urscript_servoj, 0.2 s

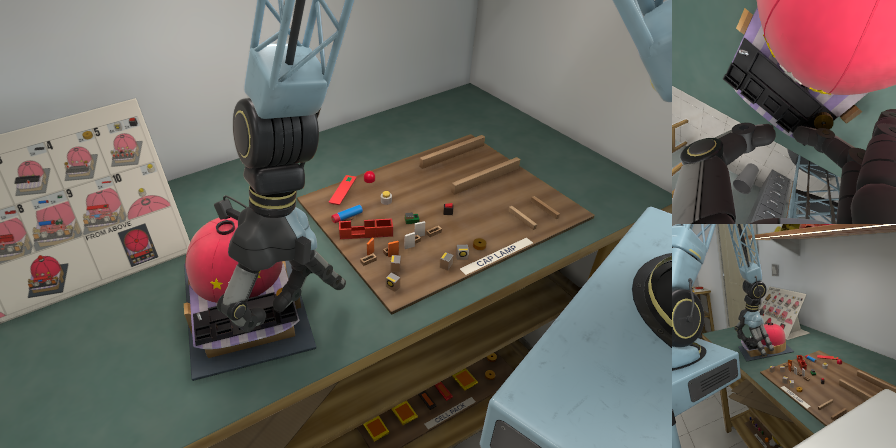R joints -17 30 1 129 38 21 68, 522 219 75, -2 23 -97, 8 -97 -24, 22, tips 0 -23 158, 30 123 159, 0 23 162, -30 122 159. Torso joints 552. Camera 77 481 656, 56 -52 -64, -71 -70 -6
servoj([-0.3050, 0.5295, 0.0138, 2.2567, 0.6640, 0.3682, 1.1859])
rq_move(218)
set_thumb([0.000, -0.023, 0.158])
set_index([0.030, 0.123, 0.159])
set_middle([0.000, 0.023, 0.162])
set_ring([-0.030, 0.122, 0.159])
set_torso([0.552])

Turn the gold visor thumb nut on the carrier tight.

servoj([-0.2413, 0.5221, 0.0224, 2.2698, 0.6618, 0.3782, 1.1272])
rq_move(221)
set_index([0.030, 0.126, 0.156])
set_middle([0.000, 0.021, 0.162])
set_ring([-0.030, 0.125, 0.157])
